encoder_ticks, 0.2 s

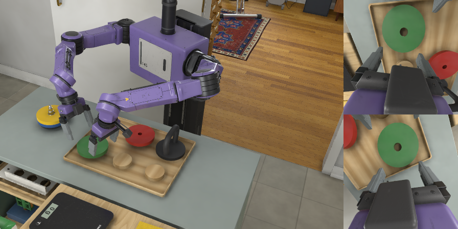R joints 94 13 91 65 -46 -92 -14, 581 42 75, -2 36 -93, 100 5 0, 94. L joints 117 37 58 84 -32 -83 -27, 574 166 76, 1 -23 -97, -100 -5 1, 94. Torso joints 698. Base. Camera 1249 1037 1040, -62 -51 -60, -67 74 6
3114,2191,3079,2792,1520,1003,1888,94,3384,2464,2708,3001,1688,1098,1738,94,698,0,0,2048

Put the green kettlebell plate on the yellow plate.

3103,2195,3071,2800,1505,1025,1879,94,3375,2466,2702,3009,1672,1119,1732,94,698,0,0,2048
